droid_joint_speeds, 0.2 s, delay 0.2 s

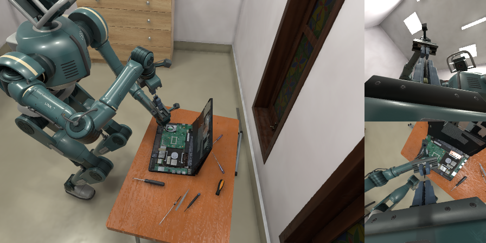R joints 80 19 -61 96 -92 97 21, 442 13 416, 0 35 -94, 81 -55 -21, 4. L joints 24 4 -35 56 -1 96 -84, 448 48 343, 0 -35 94, -82 54 20, 9. Torso joints 249. Base. Camera 767 -743 1069, -17 68 -71, 96 29 5

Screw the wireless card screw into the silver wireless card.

[0.00, 0.00, 0.00, -0.01, 0.00, 0.00, -0.01, 0.95, 0.00, 0.00, 0.00, -0.01, 0.00, 0.00, 0.00, 1.00, 0.000, 0.001, -0.041, -0.37]
